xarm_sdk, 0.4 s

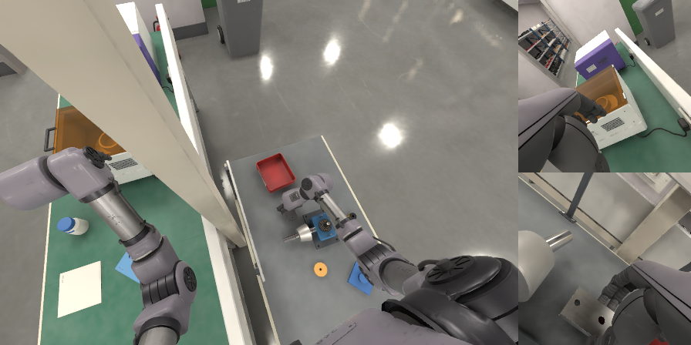R 341 -261 27, 1 2 -100, 18 98 2, 41, tips 15 18 124, 23 74 126, 5 74 125, -12 43 56, -28 40 51. L 607 214 428, 0 0 -100, -100 0 0, 96, tips 15 12 123, 26 -105 124, 5 -106 125, -16 -106 122, -40 -102 103. Base. Head -30 66. Camera 211 -30 945, 35 -20 -91, -50 -87 0
right.set_servo_cartesian([340.6, -261.1, 26.9, 178.6, 0.0, 169.5])
right.set_gripper_position(364)
right.move_thumb(15.3, 17.9, 124.4)
right.move_index(22.9, 74.1, 125.7)
right.move_middle(5.0, 73.9, 125.1)
right.move_ring(-11.8, 42.9, 56.1)
right.move_little(-27.7, 39.9, 50.9)
left.set_servo_cartesian([607.5, 214.2, 428.4, -180.0, 0.0, -90.0])
left.set_gripper_position(850)
left.move_thumb(15.0, 12.0, 123.1)
left.move_index(25.9, -105.4, 124.4)
left.move_middle(5.0, -106.2, 125.3)
left.move_ring(-16.1, -106.3, 121.7)
left.move_little(-39.7, -102.0, 103.2)
base.move(0.0, 0.0, 0.0)
head.move(-30.0, 66.0)

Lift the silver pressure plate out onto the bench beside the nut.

right.set_servo_cartesian([340.1, -261.7, 33.3, 178.6, 0.0, 169.5])
right.set_gripper_position(438)
right.move_thumb(15.2, 12.4, 124.6)
right.move_index(23.6, 79.9, 125.8)
right.move_middle(5.0, 79.7, 125.4)
right.move_ring(-11.6, 42.6, 56.4)
right.move_little(-27.6, 39.4, 51.9)
left.set_servo_cartesian([607.4, 214.3, 428.4, -180.0, 0.0, -90.0])
base.move(0.1, 0.1, 0.0)
head.move(-30.0, 65.9)
